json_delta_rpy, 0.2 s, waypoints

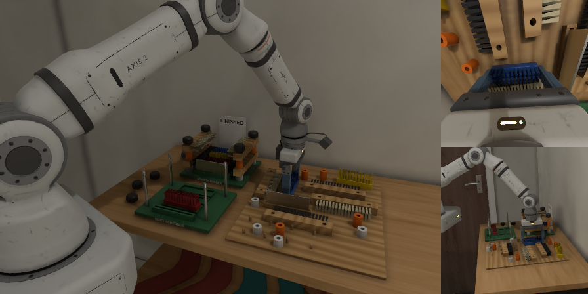R 693 -62 32, 1 0 -100, -95 -32 -1, 99. Camera -41 -498 491, 66 65 -38, 69 -72 -2

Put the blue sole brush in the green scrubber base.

{"arm": {"position": {"x": -0.7, "y": 0.4, "z": 21.6}, "rotation": {"roll": 0.0, "pitch": 0.0, "yaw": 2.5}, "grip": 0.81}}
